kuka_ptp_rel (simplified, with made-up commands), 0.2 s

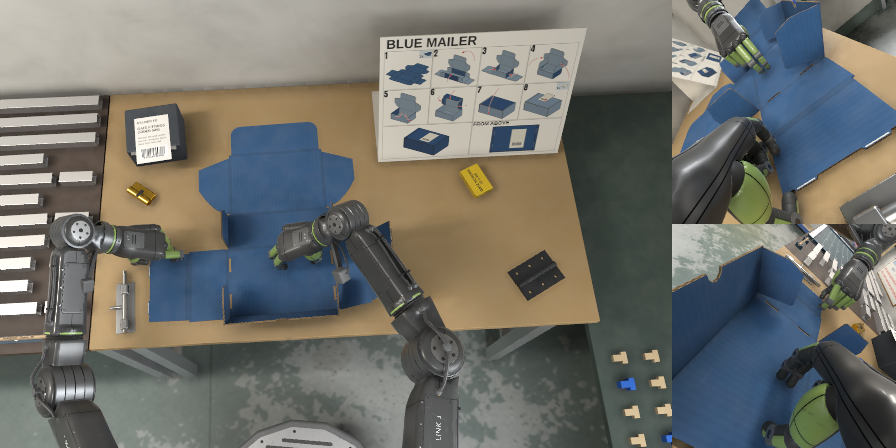R joints 76 7 -72 48 101 -75 -65, 558 30 17, 1 0 -100, -16 99 0, 49, tips 16 13 124, 24 77 125, 6 76 125, -10 41 60, -22 40 55. L joints 52 40 -25 58 87 -95 -78, 538 332 -2, 2 -8 -100, -16 98 -8, 29, tips 15 -16 107, 16 -78 108, 6 -44 74, -10 -40 66, -21 -39 60. Torso joints 298. Base. Camera 176 -85 1290, 35 3 -94, 8 -100 0

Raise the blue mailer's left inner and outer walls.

R: GRIP(33.8)
L: PTP_REL {A1 -0.19, A2 -0.33, A3 -0.07, A4 0.76, A5 -0.14, A6 0.31, A7 0.78}
L: GRIP(29.5)
